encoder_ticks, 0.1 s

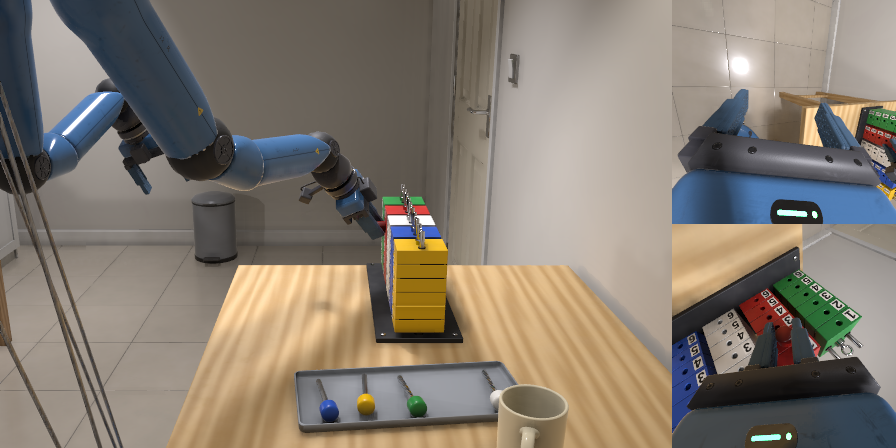R joints -26 29 57 -17 -49 73, 694 26 129, 64 7 -76, 48 74 47, 23. L joints 43 -7 120 16 -89 -168, 404 432 183, 47 6 -88, 71 -63 33, 94. Torso joints 792. Base. Camera -95 -1046 529, 52 80 -28, 84 -54 0
1756,2377,2702,1858,1490,2879,23,2534,1965,3412,2228,1036,141,94,792,0,0,2048

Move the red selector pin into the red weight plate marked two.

1756,2378,2699,1857,1492,2880,38,2533,1966,3412,2227,1036,142,94,792,0,0,2048
